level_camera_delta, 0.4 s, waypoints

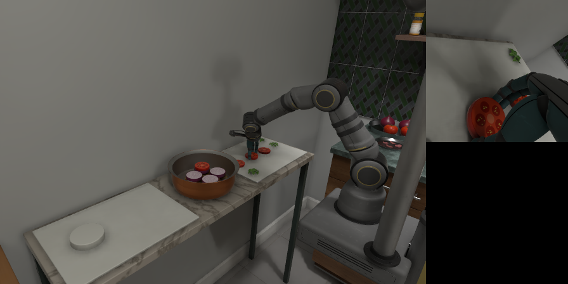R 183 560 1172, 0 100 1, 38 -1 93, 53, tips 13 6 104, 18 72 105, 4 72 105. Base. Camera 586, 1 40 92, 100 -2 0

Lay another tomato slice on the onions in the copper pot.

R465449457500486500485t500503500i500498500m500498500 B500500500
